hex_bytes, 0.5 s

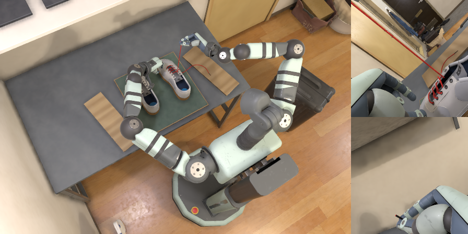R 98 1130 768, -96 26 -10, -11 0 99, 0, tips 12 36 105, 14 44 106, 5 38 54, -8 36 48. L 4 1333 744, 22 95 20, -64 30 -71, 9, tips 13 -24 104, 13 -55 105, 5 -37 63, -8 -34 56. Base. Camera 2260, 6 94 35, 100 -6 0

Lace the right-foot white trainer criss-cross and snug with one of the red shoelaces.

83A80B7F4800803809FFF800800800800800800800800800800800800800800800800800800E23800800800800800800800800800800800800800800800
